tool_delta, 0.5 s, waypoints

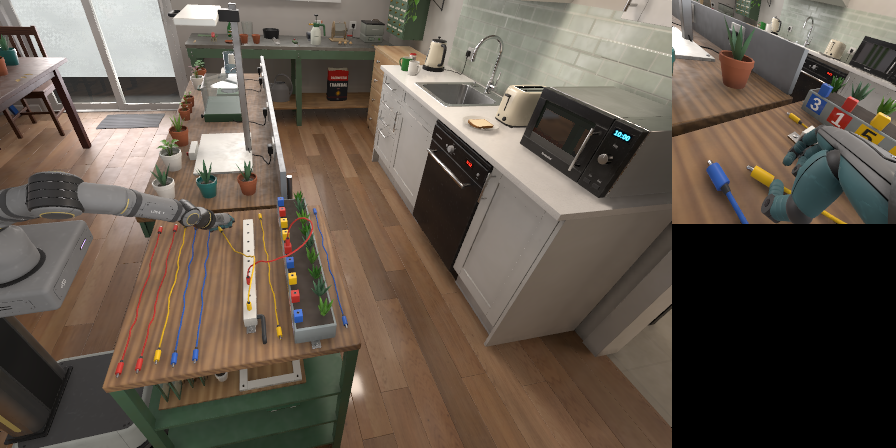R -362 772 900, -22 91 35, 84 0 54, 12, tips 14 22 90, 14 57 91, 6 36 63. Base. Camera 1595, 4 63 78, 100 -6 0

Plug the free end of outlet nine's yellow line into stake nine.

R500500526500500500501t500500500i501501500m500500499 B500500500
